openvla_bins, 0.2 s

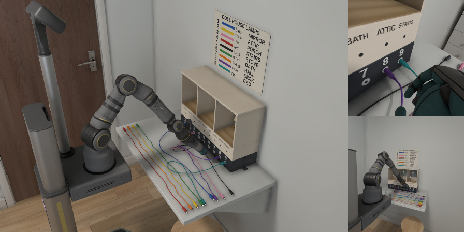R 133 178 1798, 22 46 86, 73 51 -46, 8, tips 14 25 91, 15 54 92, 5 36 62. Base. Camera 1189, 0 -84 -54

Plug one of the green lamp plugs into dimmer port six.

101 115 149 129 106 114 25 128 128 128 128 128 128 128 128 128 128 128 128
